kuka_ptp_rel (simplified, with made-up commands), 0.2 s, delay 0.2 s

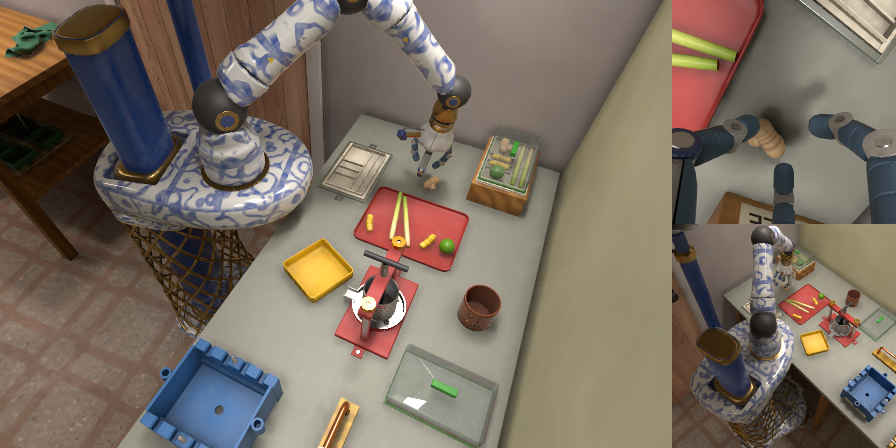R joints -36 50 -20 92 31 48 -77, 502 219 76, -11 10 -99, 22 97 7, 46, tips 0 -31 147, 27 15 147, -27 15 147. Torso joints 591. Base. Camera 446 -669 882, -13 61 -78, 98 21 0

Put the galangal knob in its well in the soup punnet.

PTP_REL {A1 0.79, A2 0.86, A3 0.08, A4 -1.71, A5 0.13, A6 1.16, A7 0.48}
GRIP(45.6)
